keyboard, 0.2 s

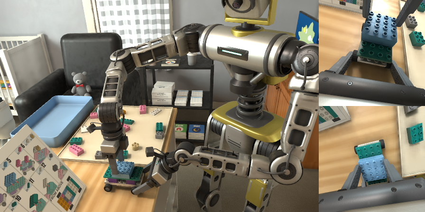R -179 597 708, 0 100 0, 19 0 98, 56. L -107 664 694, -75 64 13, 17 0 98, 89. Base. Camera 686, -3 47 88, 100 6 0

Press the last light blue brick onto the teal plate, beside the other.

R> z13 L> x19
